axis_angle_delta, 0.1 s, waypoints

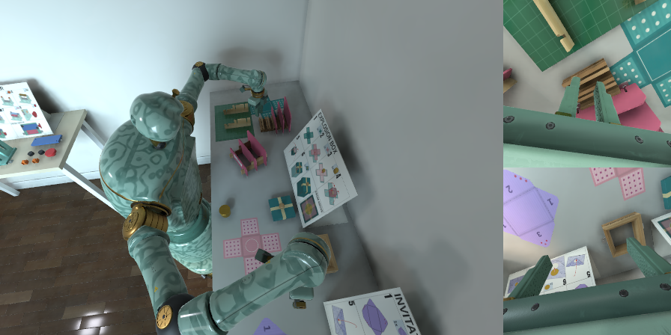R 554 -364 1080, 0 0 -100, 0 100 0, 110. L 421 483 871, 0 -1 -100, 56 83 -1, 22. Base. Camera 493 -461 1727, -9 56 -82, 100 5 -7

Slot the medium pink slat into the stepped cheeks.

right position: 0.0 0.0 0.0
left position: 4.1 0.8 1.1; rotation: 0.02 -0.02 -1.00 16.1
base: 0.0 0.0 0.0
